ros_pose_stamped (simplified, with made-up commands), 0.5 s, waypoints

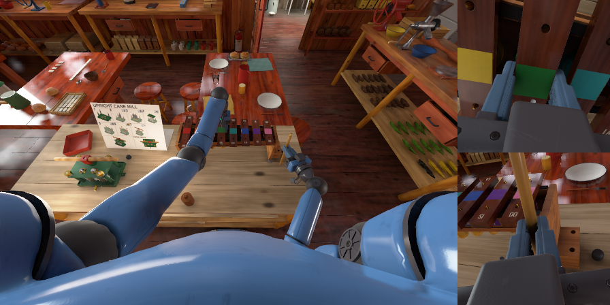R 522 -285 1049, 94 27 -20, 27 -96 -3, 10. L 669 40 1022, 0 0 -100, 0 -100 0, 41. Base. Head 0 57. Camera 100 0 1674, 54 0 -84, 0 -100 0
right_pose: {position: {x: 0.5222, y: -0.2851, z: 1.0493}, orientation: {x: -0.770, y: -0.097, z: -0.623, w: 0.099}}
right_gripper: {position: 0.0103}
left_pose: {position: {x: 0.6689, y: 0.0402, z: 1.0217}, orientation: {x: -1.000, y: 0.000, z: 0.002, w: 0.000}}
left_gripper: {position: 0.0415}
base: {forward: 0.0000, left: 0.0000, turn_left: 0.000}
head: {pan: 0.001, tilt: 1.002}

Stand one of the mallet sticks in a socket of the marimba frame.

right_pose: {position: {x: 0.5214, y: -0.2853, z: 1.0488}, orientation: {x: -0.770, y: -0.097, z: -0.623, w: 0.099}}
right_gripper: {position: 0.0000}
left_pose: {position: {x: 0.6689, y: 0.0402, z: 1.0117}, orientation: {x: -1.000, y: 0.004, z: 0.001, w: 0.000}}
left_gripper: {position: 0.0535}
base: {forward: 0.0000, left: -0.0004, turn_left: 0.000}
